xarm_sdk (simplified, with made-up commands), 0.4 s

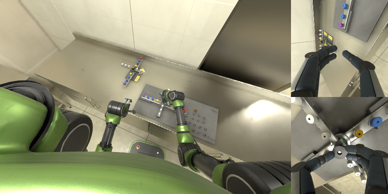R 539 -44 95, 6 4 -100, -66 -75 -7, 23, tips 0 -19 127, 12 21 131, -12 22 131. L 394 220 212, 77 0 -64, -64 0 -77, 13, tips 0 16 145, 12 -14 146, -12 -14 146. Base. Camera 95 16 941, 46 12 -88, 24 -97 0
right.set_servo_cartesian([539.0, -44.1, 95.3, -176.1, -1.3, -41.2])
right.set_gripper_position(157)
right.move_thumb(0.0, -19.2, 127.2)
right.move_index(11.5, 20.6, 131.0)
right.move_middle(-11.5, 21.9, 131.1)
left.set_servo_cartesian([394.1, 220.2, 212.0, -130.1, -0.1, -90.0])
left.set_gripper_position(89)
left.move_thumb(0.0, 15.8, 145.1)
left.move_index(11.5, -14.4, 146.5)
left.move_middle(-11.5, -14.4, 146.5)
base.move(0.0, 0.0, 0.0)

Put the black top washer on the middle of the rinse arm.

right.set_servo_cartesian([538.8, -43.9, 79.7, -176.0, -1.2, -41.2])
right.set_gripper_position(57)
right.move_thumb(0.0, -8.3, 121.1)
right.move_index(11.5, 12.1, 127.4)
right.move_middle(-11.5, 12.4, 127.5)
left.set_servo_cartesian([394.1, 220.1, 212.0, -130.1, 0.0, -90.0])
left.set_gripper_position(90)
left.move_thumb(0.0, 16.1, 145.1)
left.move_index(11.5, -14.8, 146.6)
left.move_middle(-11.5, -14.8, 146.6)
